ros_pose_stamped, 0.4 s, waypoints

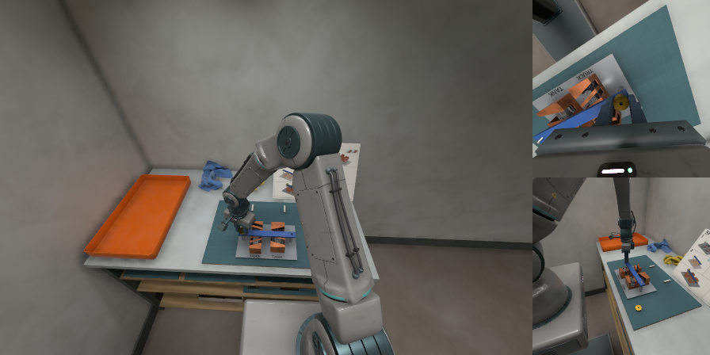R 432 266 893, 0 0 -100, 42 91 0, 26. Base. Camera 6 153 1595, 73 2 -69, 3 -100 0
pose: {position: {x: 0.4321, y: 0.2661, z: 0.8928}, orientation: {x: 0.214, y: 0.977, z: 0.000, w: 0.000}}
gripper: {position: 0.0265}
base: {forward: 0.0000, left: 0.0000, turn_left: 0.000}

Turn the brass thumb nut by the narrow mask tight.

pose: {position: {x: 0.4322, y: 0.2653, z: 0.8927}, orientation: {x: 0.635, y: 0.772, z: 0.000, w: 0.000}}
gripper: {position: 0.0154}
